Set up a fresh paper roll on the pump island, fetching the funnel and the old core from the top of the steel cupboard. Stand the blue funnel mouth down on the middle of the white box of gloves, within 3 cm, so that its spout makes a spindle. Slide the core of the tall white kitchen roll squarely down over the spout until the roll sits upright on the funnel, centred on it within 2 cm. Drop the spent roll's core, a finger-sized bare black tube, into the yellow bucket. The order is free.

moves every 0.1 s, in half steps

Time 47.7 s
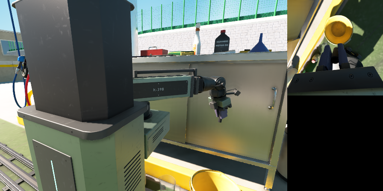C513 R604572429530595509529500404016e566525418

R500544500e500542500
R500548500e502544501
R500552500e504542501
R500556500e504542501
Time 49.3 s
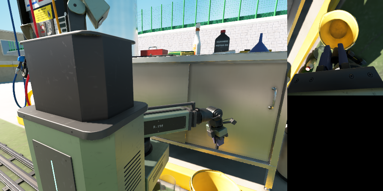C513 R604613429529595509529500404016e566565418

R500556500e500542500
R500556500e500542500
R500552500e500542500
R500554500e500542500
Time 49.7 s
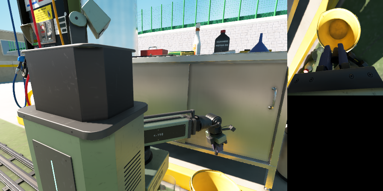C513 R604623429529595509529500404016e566575418

R500554500e500542500
R500554500e500542500
R500552500e500542500
R500556500e500542500
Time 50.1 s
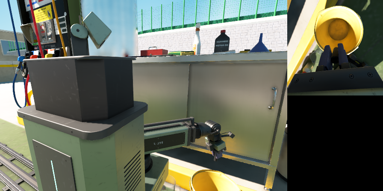C513 R604633429529595509529500404016e566585418

R500554500e500542500
R500554500e500542500
R500556500e500542500
R500554500e500542500
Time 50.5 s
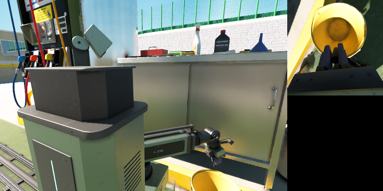C513 R604643429529595509529500404016e567595418

R500554500e500542500
R500554500e500542500
R500554500e500542500
R500554500e500542500
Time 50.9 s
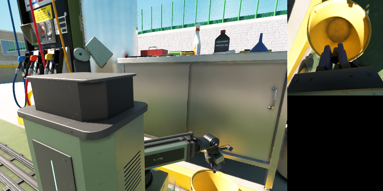C513 R604653429529595509529500404016e566605418

R500552500e500542500
R500548500e498542499
R500542500e496542499
R500534500e496534499
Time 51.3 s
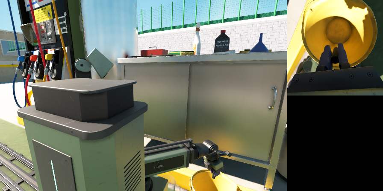C513 R604662429530595509529500404016e566615418

R500522500e498522499
R500514500e500514500
hold
R500502500
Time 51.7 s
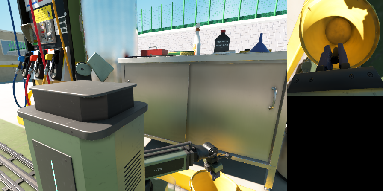C513 R604665429530595509529500404016e566619418

hold
hold
R500502500500500500540
hold
hold
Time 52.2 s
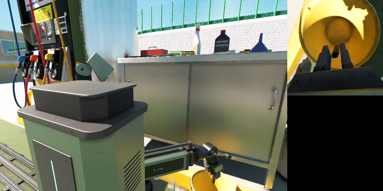C513 R604665429530595509529500404032e566619418

hold
hold
hold
hold
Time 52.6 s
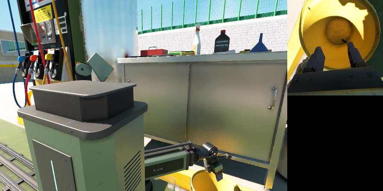C513 R604665429530595509529500404056e566619418

hold
hold
hold
hold
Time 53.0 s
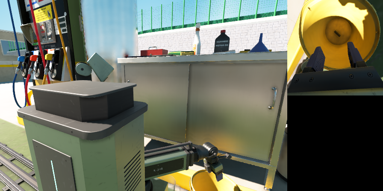C513 R604665429530595509529500404056e566619418

hold
hold
R500498500
R500492500e498492499
R500484500e498484499
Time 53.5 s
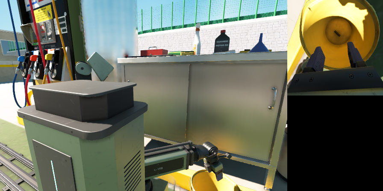C513 R604664429530595509529500404056e566618418

R500474500e498474499
R500466500e498466499
R500458500e498462499
R500452500e496458499
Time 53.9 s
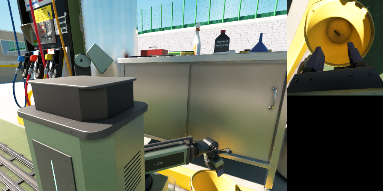C513 R604656429530595509529500404056e566611418

R500444500e494456498
R500446500e494458498
R500446500e496458499
R500444500e498458499
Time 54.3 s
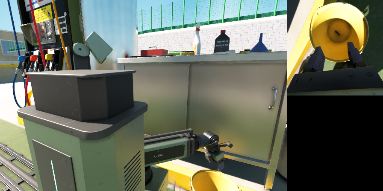C513 R604646429531595510529500404056e565601417

R500446500e498458499
R500446500e498458499
R500446500e498458499
R500446500e498458499
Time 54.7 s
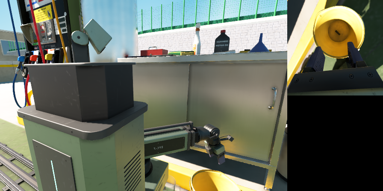C513 R604637429531595510529500404056e565591417

R500446500e498458499
R500446500e498458499
R500444500e498458499
R500444500e498458499
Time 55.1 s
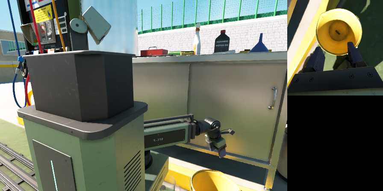C513 R604626429531594510529500404056e565581417

R500446500e498458499
R500448500e500458500
R500446500e498458499
R500446500e498458499
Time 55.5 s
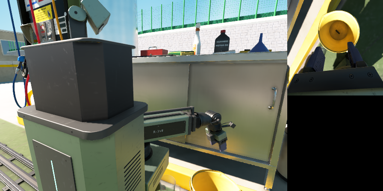C513 R604617429531595510529500404056e565571417

R500444500e498458499
R500446500e498458499
R500448500e500458500
R500448500e500458500
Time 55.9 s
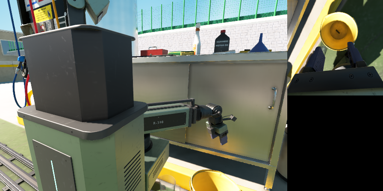C513 R604606429531595510529500404056e565561417

R500452500e500458500
R500458500e504458501
R500470500e502470501
R500484500e500484500
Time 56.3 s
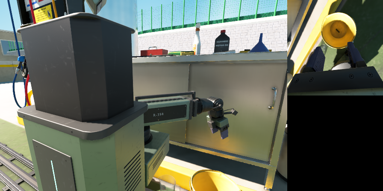C513 R604598429530595509529500404056e566552418

hold
hold
R500500500
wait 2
R500498500
R500492500e500492500
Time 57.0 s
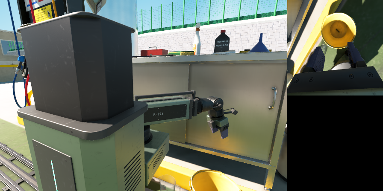C513 R604598429530595509529500404056e566551418

R500484500e500484500
R500474500e500474500
R500466500e500466500
R500458500e498462499
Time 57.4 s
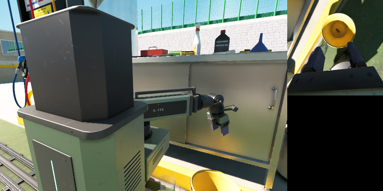C513 R604592429530595509529500404056e566546418

R500452500e496458499
R500444500e494456498
R500446500e496458499
R500446500e498458499
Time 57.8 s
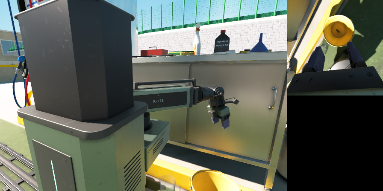C513 R604582429531595510529500404056e565536417

R500444500e498458499
R500446500e498458499
R500446500e500458500
R500446500e500458500
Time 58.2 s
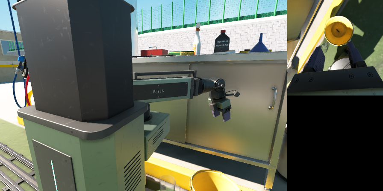C513 R604573429531595510529500404056e565526417

R500446500e498458499
R500446500e500458500
R500446500e498458499
R500446500e500458500
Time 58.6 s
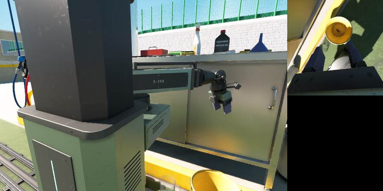C513 R604562429531595510529500404056e565516417

R500444500e498458499
R500446500e498458499
R500446500e500458500
R500446500e500458500
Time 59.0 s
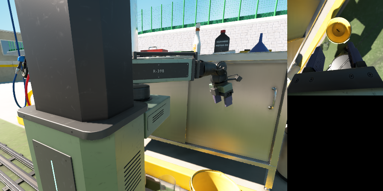C513 R604552429531595510529500404056e565506417

R500446500e498458499
R500448500e500458500
R500444500e498458499
R500446500e498458499
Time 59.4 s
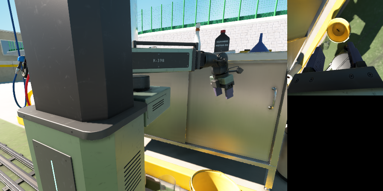C513 R604543429531595510529500404056e565496417

R500448500e500458500
R500452500e502458501
R500458500e504458501
R500470500e502468501
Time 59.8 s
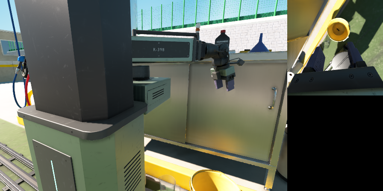C513 R604532429530595509529500404056e566486417

R500484500e500484500
hold
hold
hold
hold
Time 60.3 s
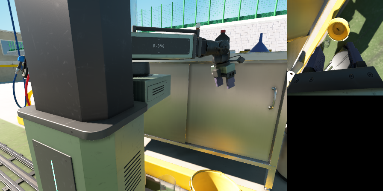C513 R604530429530595509529500404056e566484418

R500498500
R500492500e500492500
R500484500e500484500
R500474500e500474500
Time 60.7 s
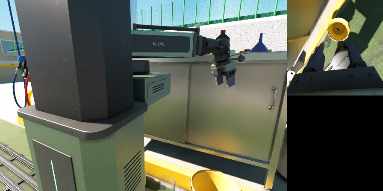C513 R604528429530595509529500404056e566482418

R500466500e500466500
R500458500e498462499
R500452500e498458499
R500444500e494456498
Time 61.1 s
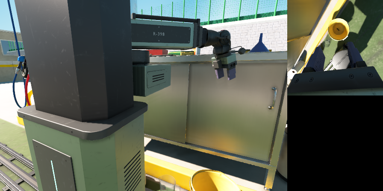C513 R604520429530595509529500404056e566473417

R500446500e496458499
R500446500e498458499
R500444500e498458499
R500446500e498458499
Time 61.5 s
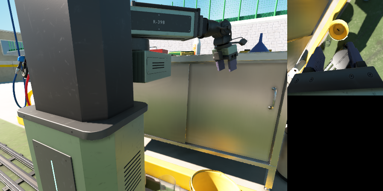C513 R604508429531594510529500404056e565463417

R500446500e500458500
R500446500e500458500
R500446500e500458500
R500446500e500458500
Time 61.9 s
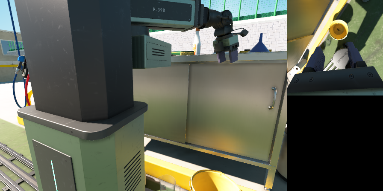C513 R604498429531595510529500404056e565453417

R500446500e500458500
R500446500e500458500
R500444500e498458499
R500446500e498458499
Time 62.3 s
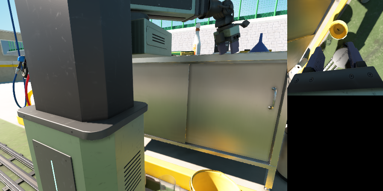C513 R604488429531594510529500404056e565443417

R500446500e500458500
R500446500e500458500
R500446500e500458500
R500446500e500458500
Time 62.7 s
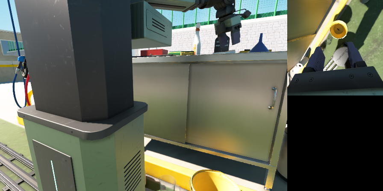C513 R604478429531595510529500404056e565433417

R500448500e500458500
R500446500e500458500
R500448500e500458500
R500452500e502458501
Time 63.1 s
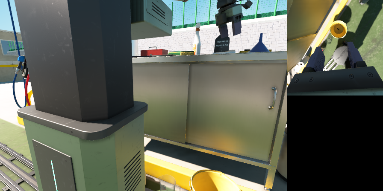C513 R604468429531595510529500404056e565423417

R500458500e504458501
R500470500e504468501
R500484500e502484501
hold
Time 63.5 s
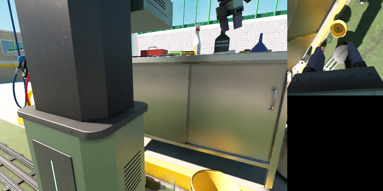C513 R604463429530595509529500404056e566417418

hold
hold
hold
R522498516500498500500
R543498535
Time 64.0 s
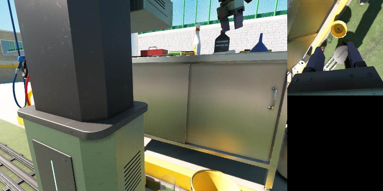C513 R607463432530595510530500405056e568416419

R561500550500496500500
R570502559500494500500
R576500561500494500500
R578500562500494500500
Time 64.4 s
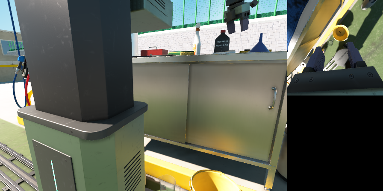C513 R623463445529595510534500406056e583416429

R578500562
R575500563501496498500
R575500563501494498500
R576500561500494500500
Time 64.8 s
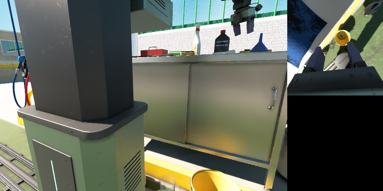C513 R638463457529595511537500407056e601416442

R576500561500494500500
R575500563502494501500
R575500563502494501500
R574498561501496498500
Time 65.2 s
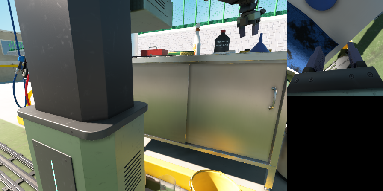C513 R657463473528595513541500409056e619416455

R566498553501496498500
R554500545500496500500
R541500534500496500500
R530500524
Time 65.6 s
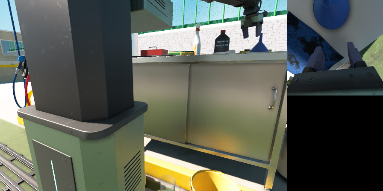C513 R668463481527595513544500410056e632416464

R515498512
hold
hold
R520500509500500500486
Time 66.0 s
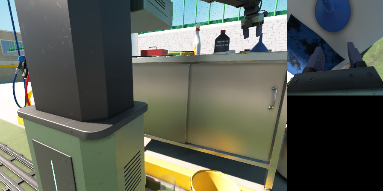C513 R670463483528595514544500410056e634416466

R542500519
R560500528
R568500531
R564500529
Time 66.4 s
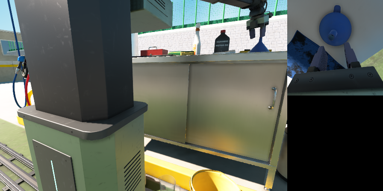C513 R682463489528595513544500410042e646416471

R554500526
R542498519
R529498513
R514500507
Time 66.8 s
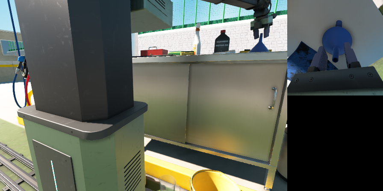C513 R692463493527595513544500410042e656416476

hold
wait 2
R500500500500500500471
hold
hold
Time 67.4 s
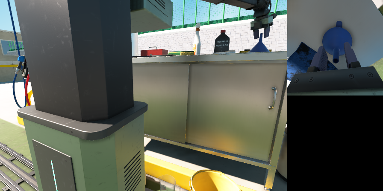C513 R692463493528595513544500410042e656416476

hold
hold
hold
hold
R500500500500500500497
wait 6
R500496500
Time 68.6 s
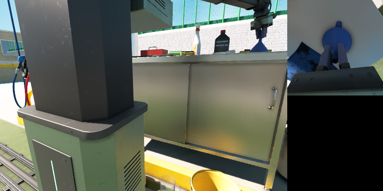C513 R692463493528595513544500410016e656416476

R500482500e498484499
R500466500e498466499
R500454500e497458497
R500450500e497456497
